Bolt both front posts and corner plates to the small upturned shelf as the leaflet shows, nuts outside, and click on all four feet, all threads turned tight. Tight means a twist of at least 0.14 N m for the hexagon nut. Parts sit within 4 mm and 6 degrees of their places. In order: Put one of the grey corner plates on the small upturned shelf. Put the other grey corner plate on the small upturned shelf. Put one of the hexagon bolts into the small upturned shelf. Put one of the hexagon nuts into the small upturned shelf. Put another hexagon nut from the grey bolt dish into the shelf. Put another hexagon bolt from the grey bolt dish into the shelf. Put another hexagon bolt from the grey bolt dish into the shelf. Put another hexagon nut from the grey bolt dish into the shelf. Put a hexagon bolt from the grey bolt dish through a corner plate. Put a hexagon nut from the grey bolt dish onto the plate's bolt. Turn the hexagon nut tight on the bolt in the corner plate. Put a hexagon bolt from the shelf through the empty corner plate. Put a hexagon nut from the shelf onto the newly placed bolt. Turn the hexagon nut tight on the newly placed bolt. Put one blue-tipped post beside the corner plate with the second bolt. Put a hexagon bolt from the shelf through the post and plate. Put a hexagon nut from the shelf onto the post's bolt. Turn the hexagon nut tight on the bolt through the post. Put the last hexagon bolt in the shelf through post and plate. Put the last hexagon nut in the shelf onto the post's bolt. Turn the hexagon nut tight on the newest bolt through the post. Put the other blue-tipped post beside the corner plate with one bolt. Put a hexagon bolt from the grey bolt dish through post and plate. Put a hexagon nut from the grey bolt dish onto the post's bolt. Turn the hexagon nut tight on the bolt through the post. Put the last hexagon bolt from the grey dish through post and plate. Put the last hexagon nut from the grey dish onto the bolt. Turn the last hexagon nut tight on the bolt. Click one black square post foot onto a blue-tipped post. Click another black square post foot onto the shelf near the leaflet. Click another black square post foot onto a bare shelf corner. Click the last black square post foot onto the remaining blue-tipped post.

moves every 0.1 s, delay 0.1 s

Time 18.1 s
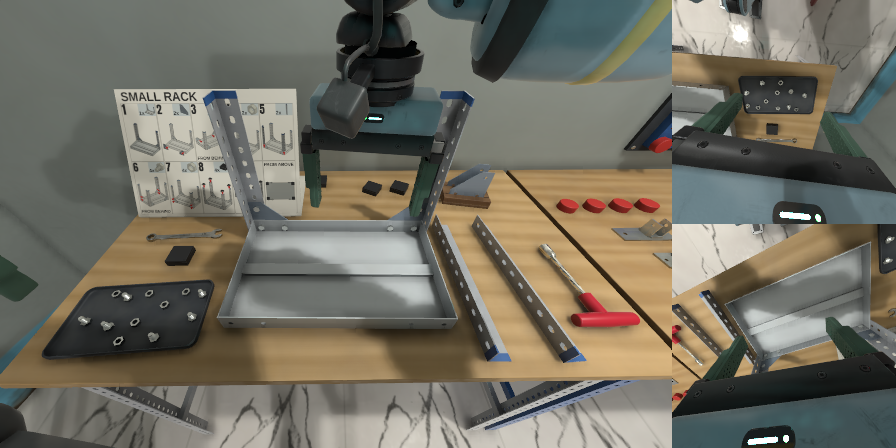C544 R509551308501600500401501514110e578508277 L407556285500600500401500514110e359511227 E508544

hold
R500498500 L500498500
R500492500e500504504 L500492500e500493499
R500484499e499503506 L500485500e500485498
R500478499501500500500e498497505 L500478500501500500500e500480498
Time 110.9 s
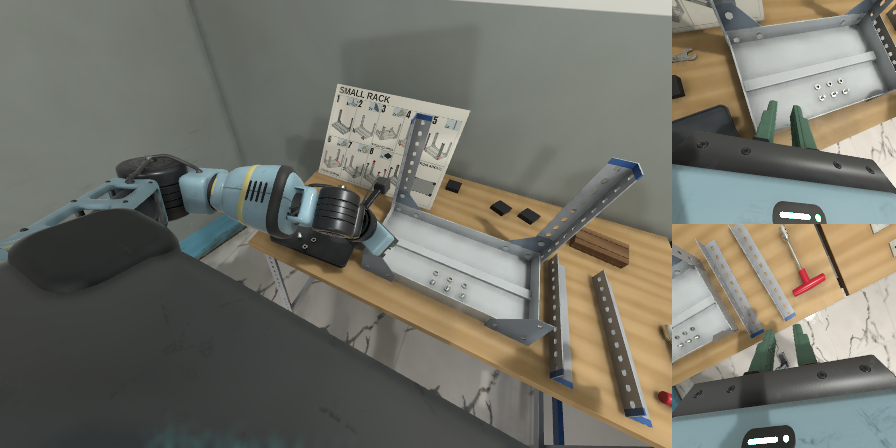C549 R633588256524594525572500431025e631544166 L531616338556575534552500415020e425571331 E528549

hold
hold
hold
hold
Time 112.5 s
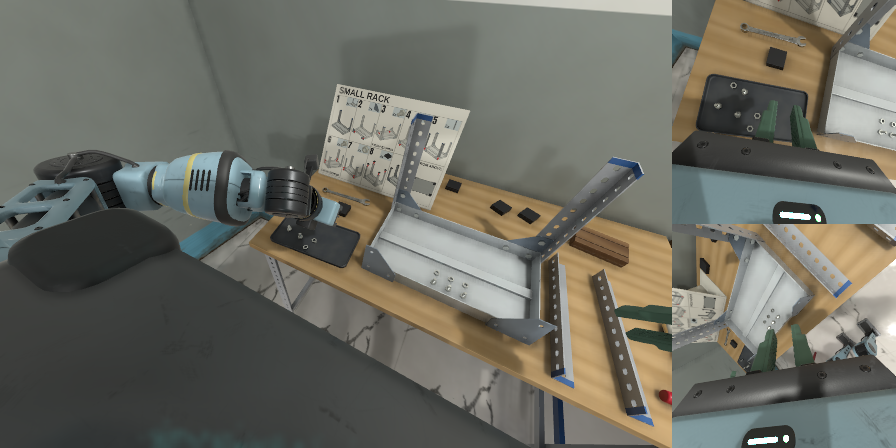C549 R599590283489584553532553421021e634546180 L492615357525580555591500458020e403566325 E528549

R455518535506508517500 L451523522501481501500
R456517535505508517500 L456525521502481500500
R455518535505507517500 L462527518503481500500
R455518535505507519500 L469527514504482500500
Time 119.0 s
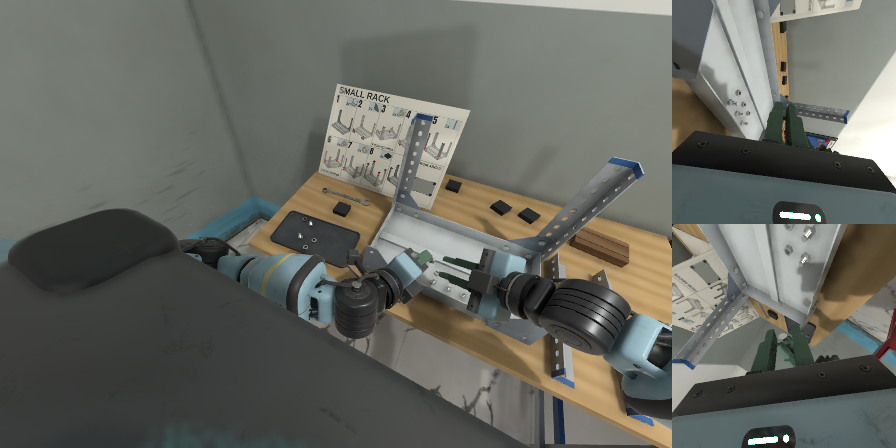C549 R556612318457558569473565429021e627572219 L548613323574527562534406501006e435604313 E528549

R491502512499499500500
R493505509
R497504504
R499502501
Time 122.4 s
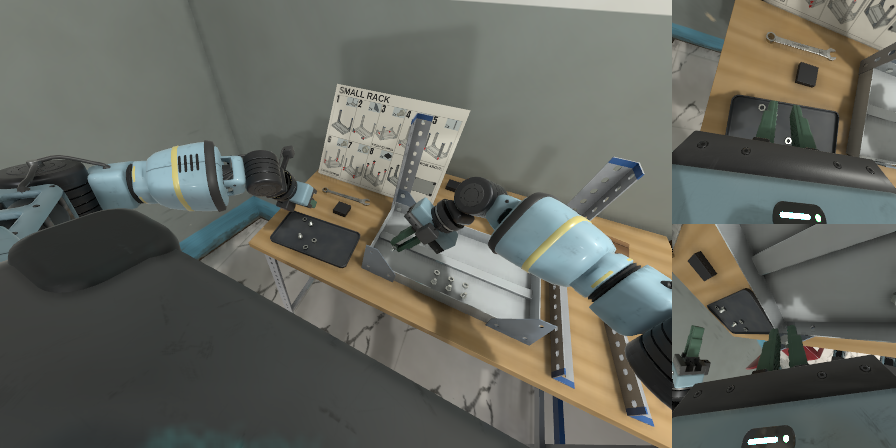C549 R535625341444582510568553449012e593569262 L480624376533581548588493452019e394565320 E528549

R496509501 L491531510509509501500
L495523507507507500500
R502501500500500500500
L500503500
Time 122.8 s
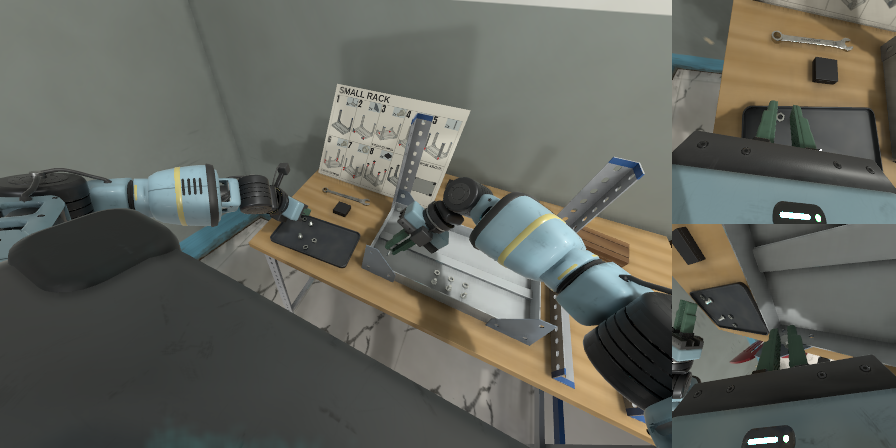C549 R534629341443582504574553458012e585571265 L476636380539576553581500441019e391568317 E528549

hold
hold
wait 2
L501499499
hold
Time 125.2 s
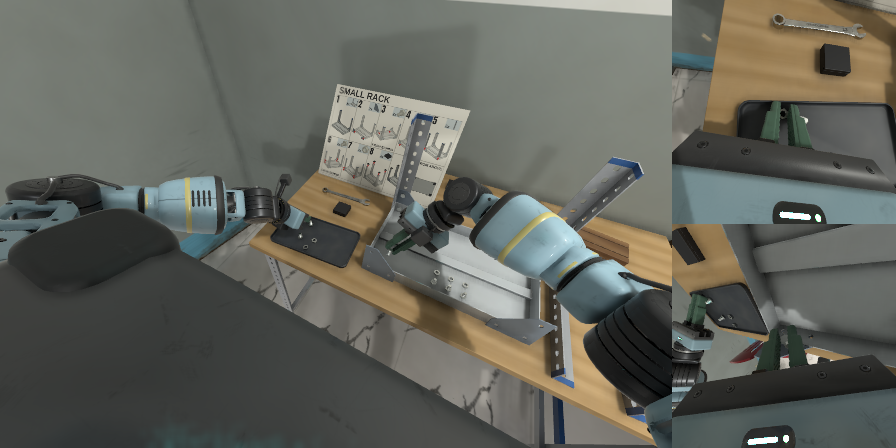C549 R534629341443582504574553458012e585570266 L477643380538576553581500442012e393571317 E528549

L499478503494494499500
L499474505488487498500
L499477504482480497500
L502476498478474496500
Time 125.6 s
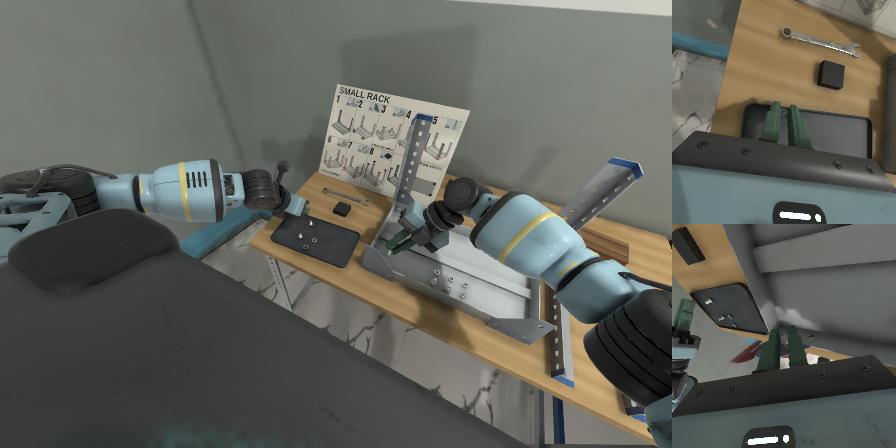C549 R534629342443582504574553458012e585570266 L476635381533581548589491455012e393568319 E528549

L505473491477470497500
L508472481479467498500
L511472473481466498500
L514473468485466498500
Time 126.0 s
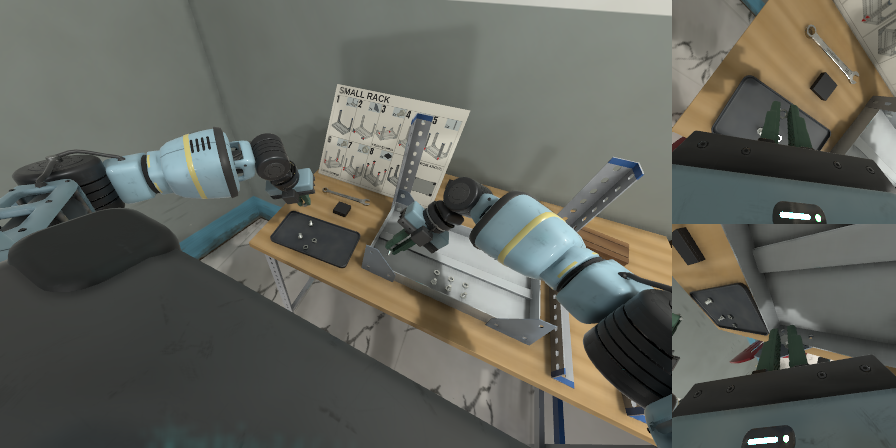C549 R534629341443582504574553458012e585570266 L478623376518593533598479503012e399565323 E528549

L516475465487467499500
L518479462490469498500
L519481462493470497500
L519484462495471497500e518500508
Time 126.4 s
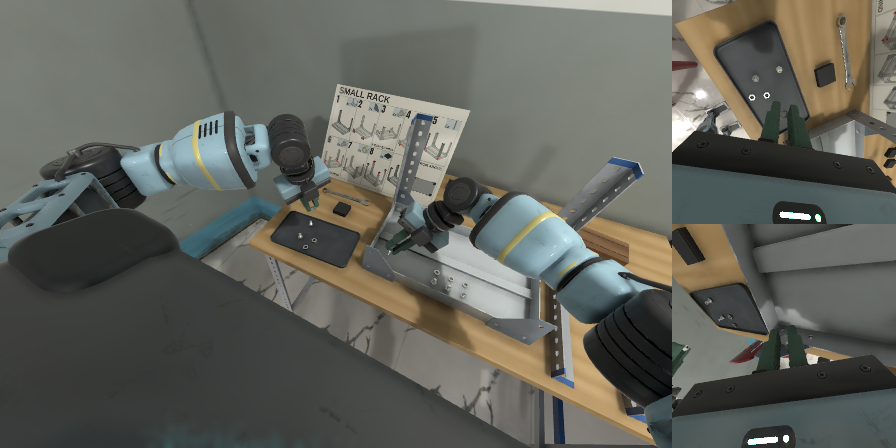C549 R534629341443582504574553458012e585570266 L486613361508597523584481551012e406565327 E528549

L520486462496472496500
L521489462498473495500
L521492463499473494500
L522494465500472492500
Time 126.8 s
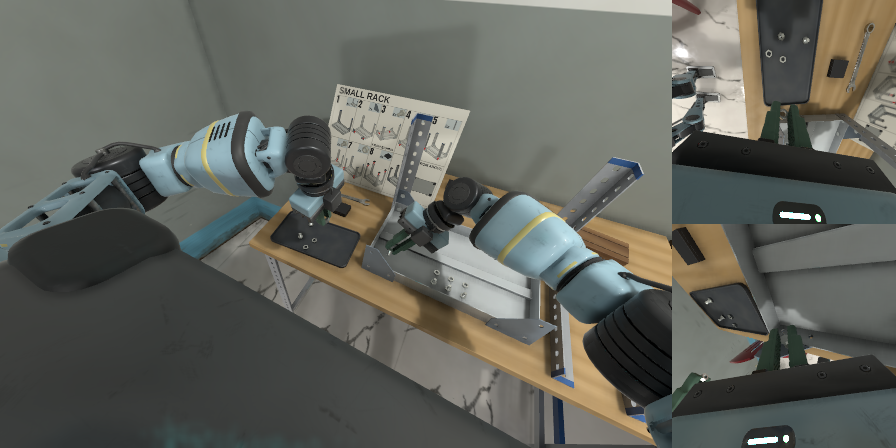C549 R534629342443582504574553458012e585570266 L494607344506597522555478581012e414566330 E528549

L523496466501472491500
L523499467502473489500e525507504
L524503468503472488500e525502505
L525507469503471485500e526502504
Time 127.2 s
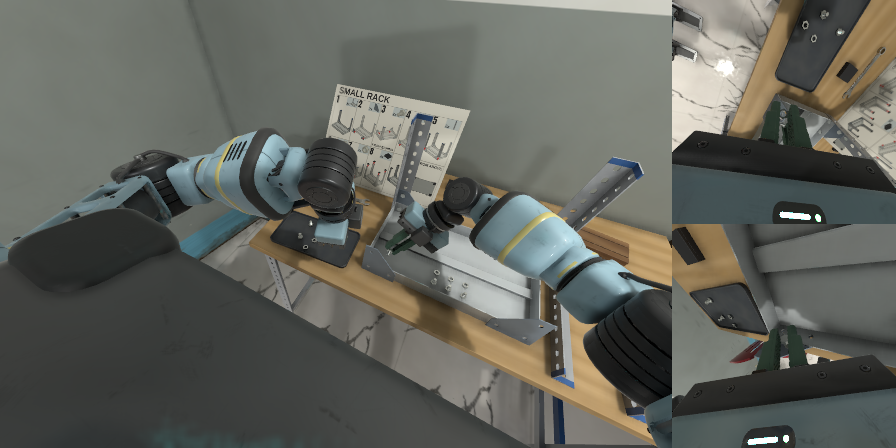C549 R534629341443582504574553458012e585570266 L504606330510595528514471594012e424570332 E528549

L526511472504470483500e528511500
L527518476505470480500
L527523481505469477500
L526529488505470474500
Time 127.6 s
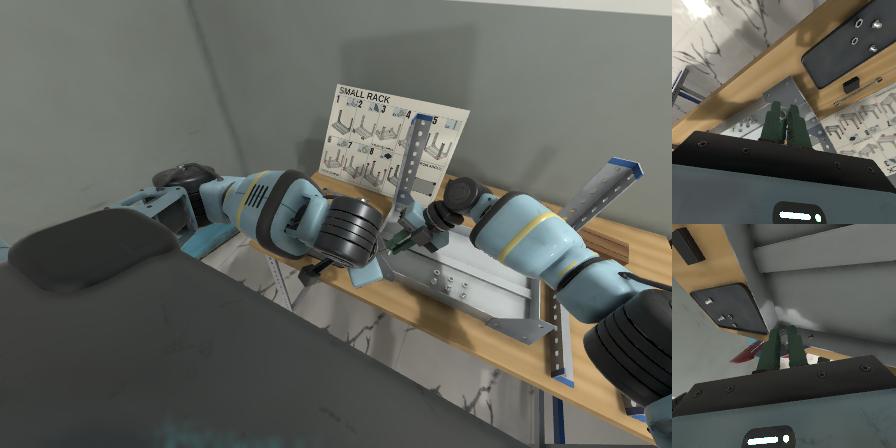C549 R534629342443582504574553458012e585570266 L515612318519589541465467588012e436576331 E528549

L524533495506472473500
L521535501505475475500e503536479
L517535506504479476500e496534476
L514535511503483478500
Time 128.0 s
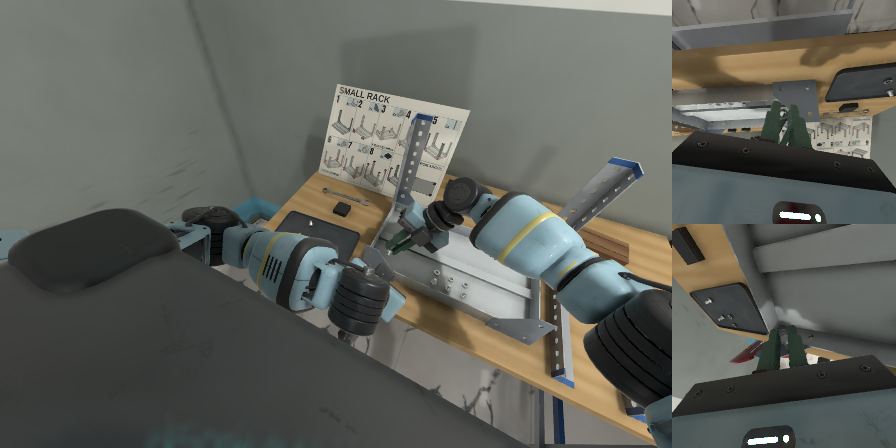C549 R534629341443582504574553458012e585570266 L525626316531575558424483563012e442592323 E528549

L511534512503486481500
L506522509502491488500
hold
hold
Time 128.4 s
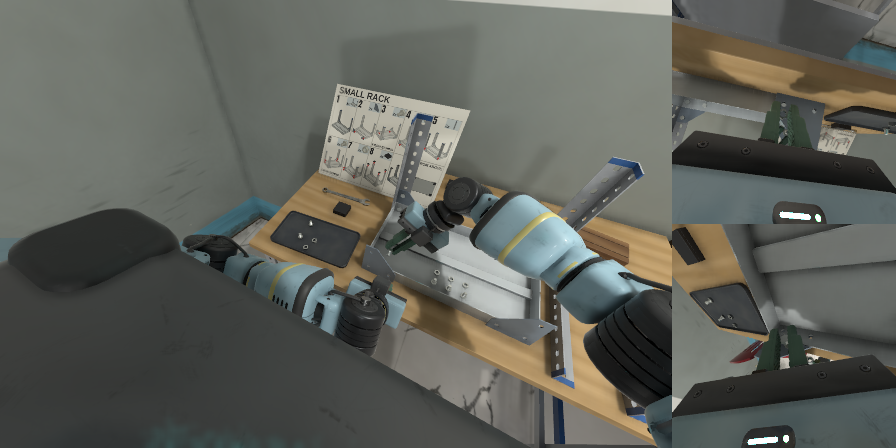C549 R534629341443582504574553458012e585570266 L529637320537565566413500549012e439603314 E528549

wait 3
L500500501
hold
L500501501
hold
hold
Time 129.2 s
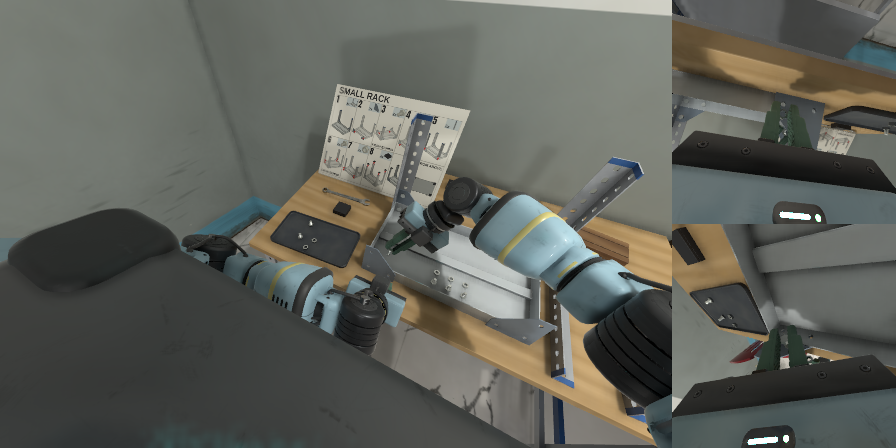C549 R534629341443582504574553458012e585570266 L529637320537566566413500549012e438603314 E528549

hold
Le502494505
Le506485514
L500499500e510478519
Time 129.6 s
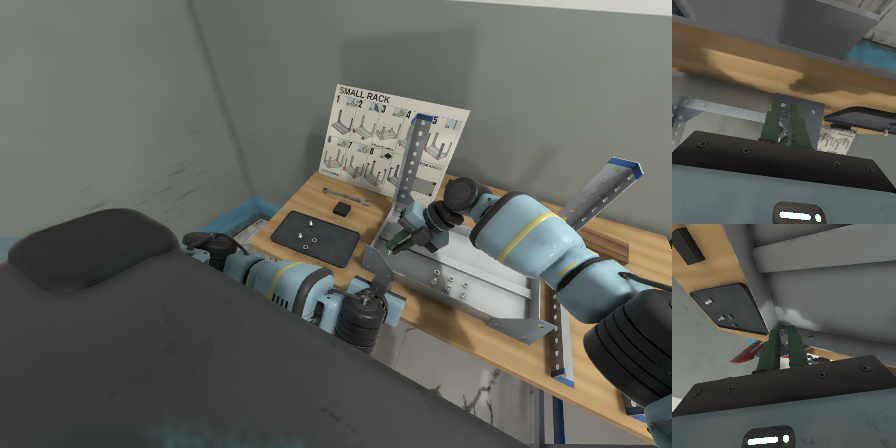C549 R534629342443582504574553458012e585570266 L529637320537565566413500549012e439602315 E528549

L500500499e512476520
Le513474519
Le514474517
L501500499e515473515
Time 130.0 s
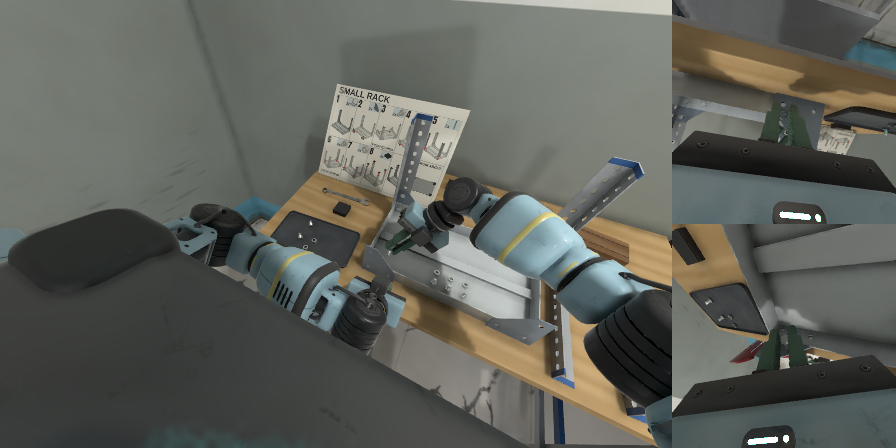C549 R534629341443582504574553458012e585570266 L529637320537565566413500549012e443592323 E528549

Le516473514
Le516472512
Le516474511
Le512482507
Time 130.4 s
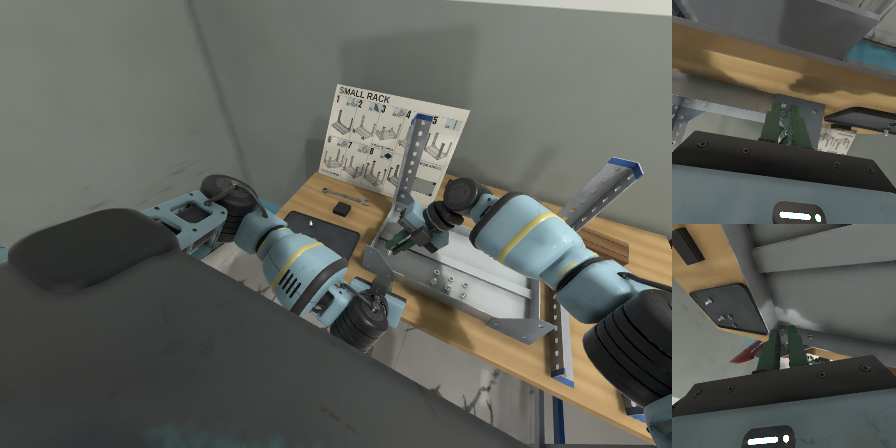C549 R534629342443582504574553458012e585570266 L529637320537565566413500549012e450581329 E528549

hold
hold
hold
hold
R502508497 L497504507
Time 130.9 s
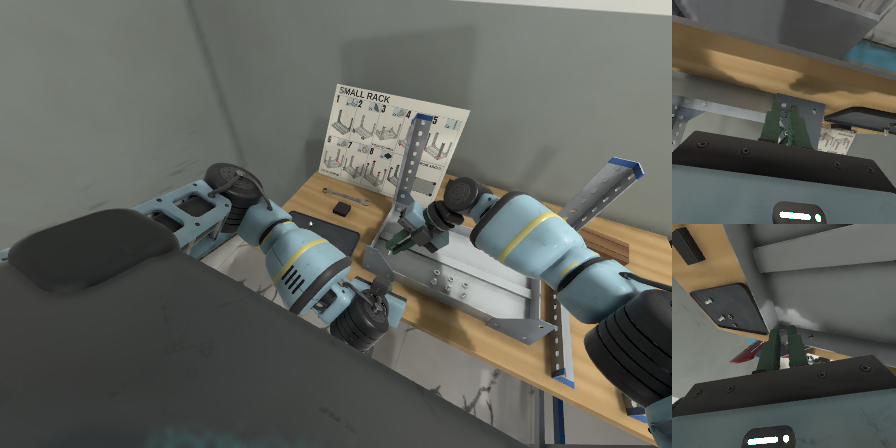C549 R534629341443582504574553458012e585570266 L529637320537565566413500549012e453576330 E528549

R505517494 L494507514
R506521493500499500500 L493509517
R505520494 L493508517
R504516494 L495507515e490495502
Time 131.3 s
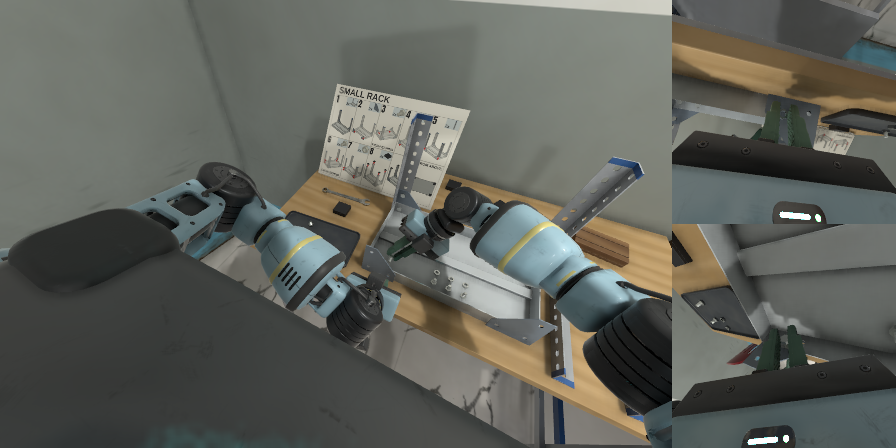C549 R535635339443582504574553459012e586573264 L527639325537565566413500549012e449576331 E528549

R503513493 L496506513e493495502
R500506494 L500503510
R498504493 L502502507
hold
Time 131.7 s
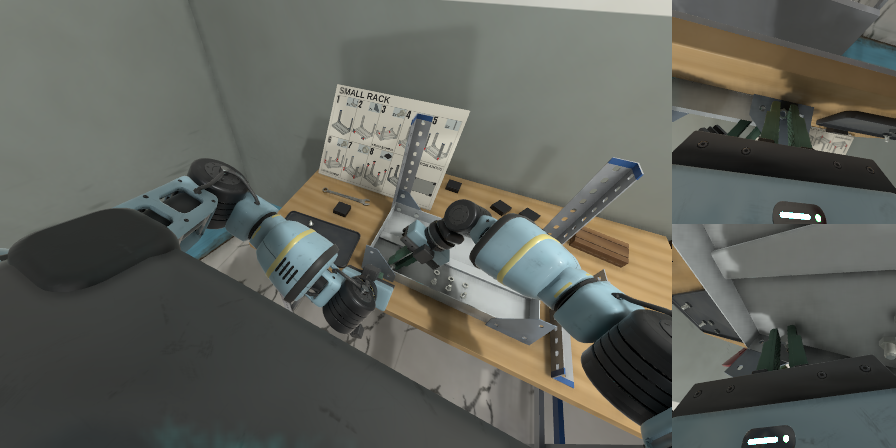C549 R536641337443582504574553459012e587577262 L526642331537565566413500549012e446575332 E528549

L501500502
hold
hold
R499499500 L500500501
R498499499 L500500500
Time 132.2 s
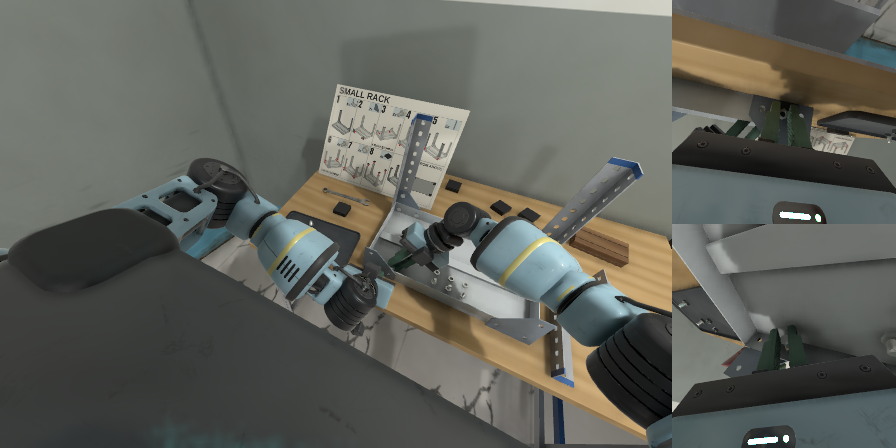C549 R536640336443582504574553459012e588577262 L526642332537566566413500549012e446575332 E528549

R498499498
R498500496
R498500495
R496500493
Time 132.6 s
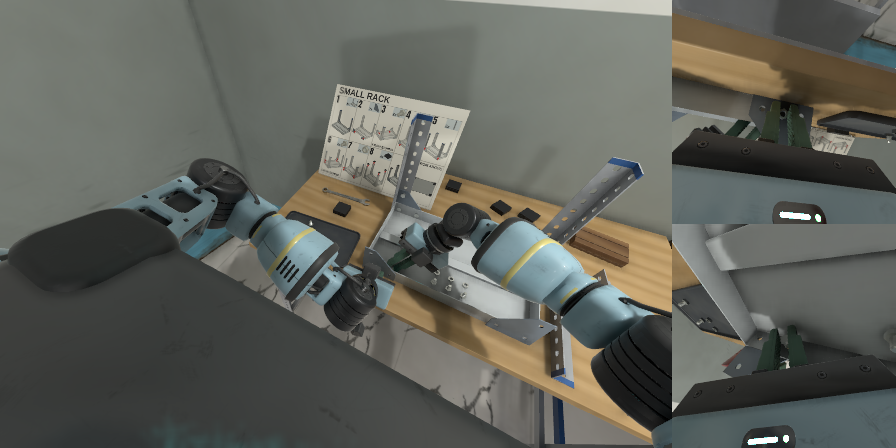C549 R535640335444582504574553459012e589577261 L526642331537565566413500549012e446575332 E528549

R496500494
R496500494
R496500495
hold
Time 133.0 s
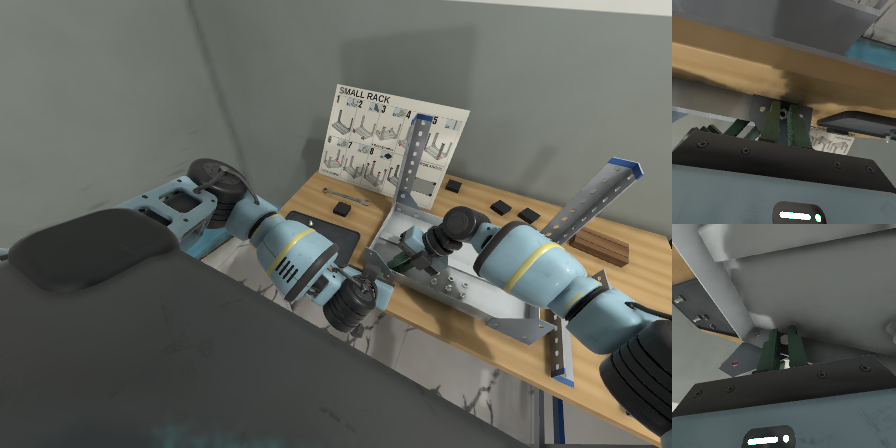C549 R534640333443582504574553459012e591577260 L526642331537565566413500549012e446575332 E528549

hold
hold
hold
L496500493
L493500486499500499500
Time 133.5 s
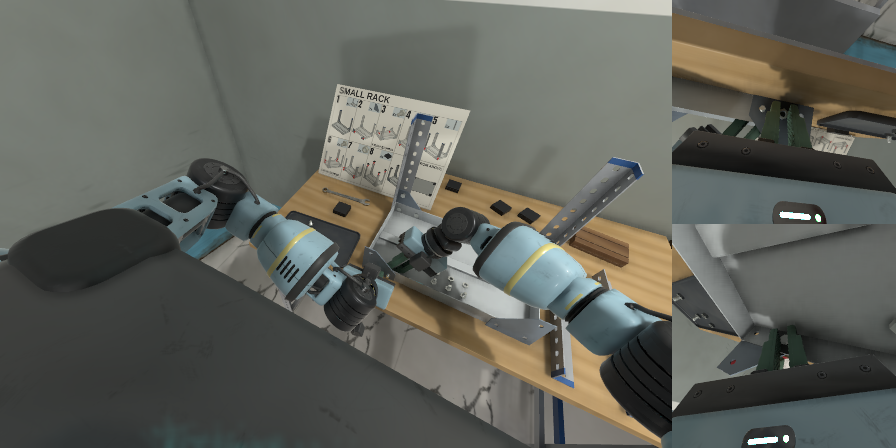C549 R534640333443582504574553459012e591577260 L526642331537565566413500549012e446575332 E528549

L498500484498500496500
L507500487497500493500e501504499
L513500490495500492500
L514500493495500491500
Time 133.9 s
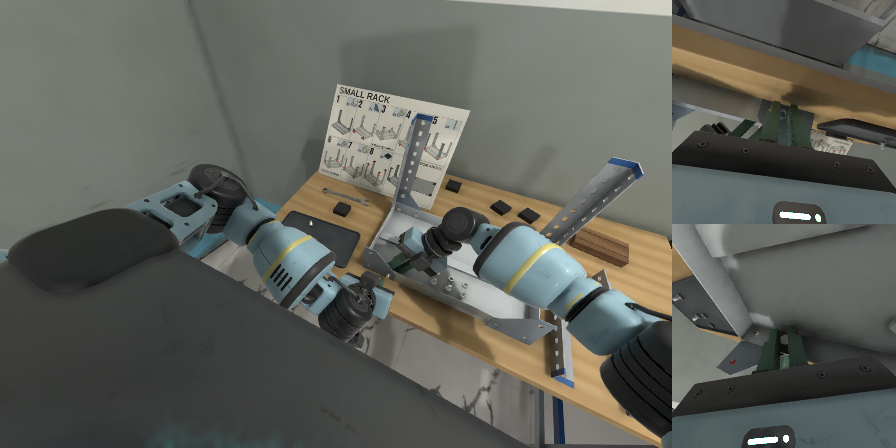C549 R534640332443582504574553459012e591577260 L527642325541565564413508549012e446577331 E528549

L510501498497500494500
L506501503
L504501505
L503501505
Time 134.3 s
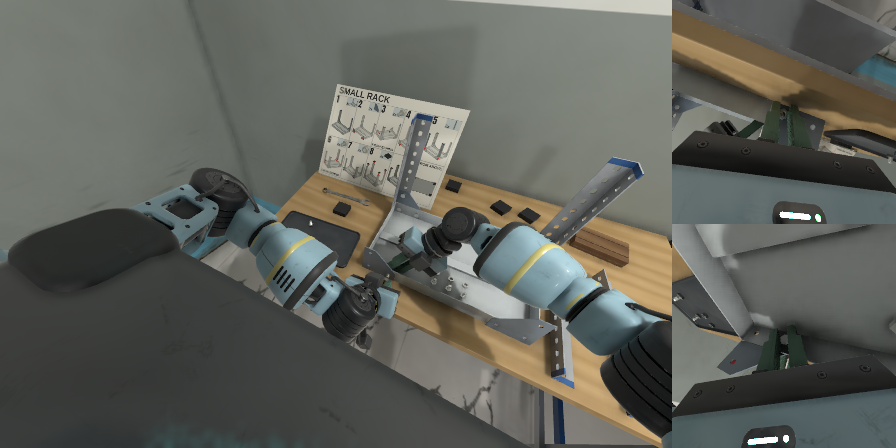C549 R534640332443582504574553459012e591577260 L531642325546564561414515548012e446578330 E528549

L503500505
L502500505500500501500
L501500503503500505500
L499501501505500510500e517495501
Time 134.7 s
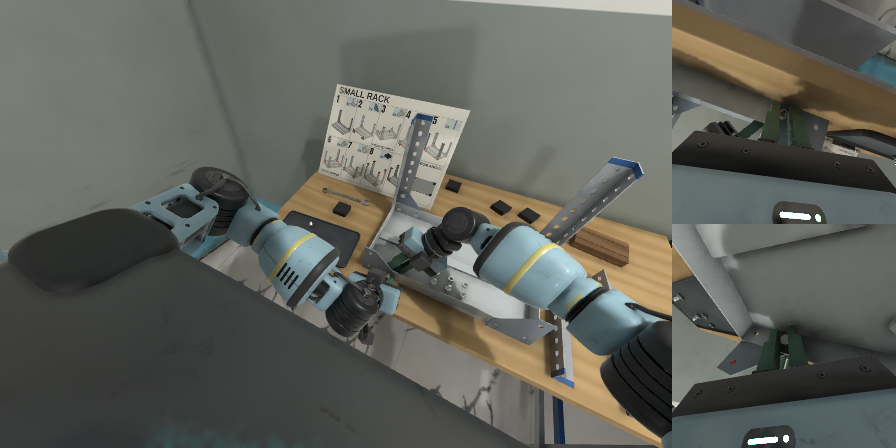C549 R534640333443582504574553459012e591577260 L532642327545565561414514548012e446578330 E528549

L499501501506500512500
L499501501507500512500
L499501501507500512500
L499501501506500512500
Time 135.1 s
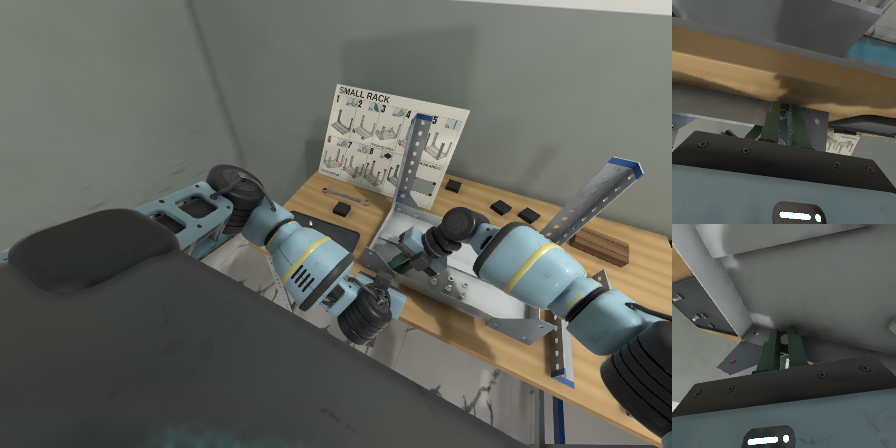C549 R534640332443582504574553459012e591577260 L531642327534565568413494549012e454577330 E528549

L499500501504500508500
hold
hold
L500501501497500495500e493498502
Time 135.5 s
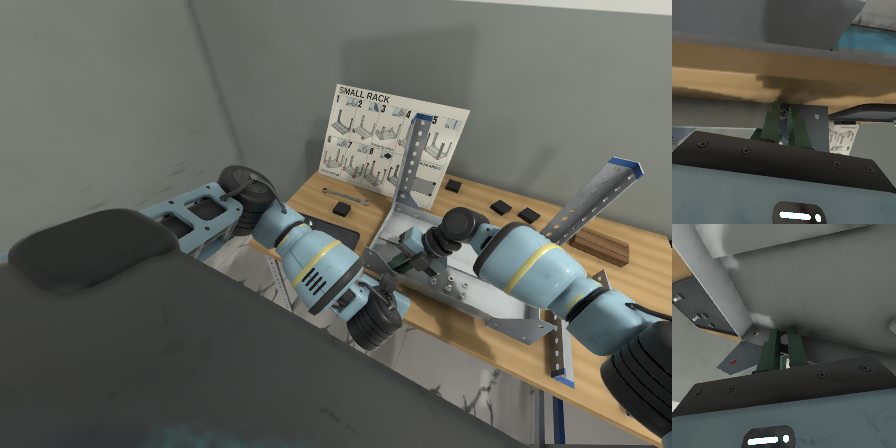C549 R534640332443582504574553459012e591577260 L531642327528564571414484548012e459577329 E528549

L501501501494500490500
L501501502493500487500
L501500502493500487500
L501500502493499488500
